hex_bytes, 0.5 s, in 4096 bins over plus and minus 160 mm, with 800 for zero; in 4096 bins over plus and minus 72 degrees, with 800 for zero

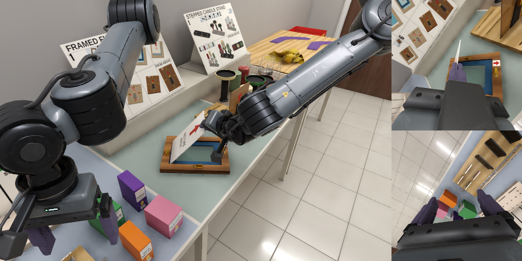R -189 379 218, 3 100 -3, -99 3 -15, 94. L 30 438 631, -42 49 77, 76 65 0, 1. Base. Camera 589, 0 59 81, 100 0 0

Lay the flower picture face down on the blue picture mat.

8008008008008008000007C77DD7F77ED818813ACC800800800
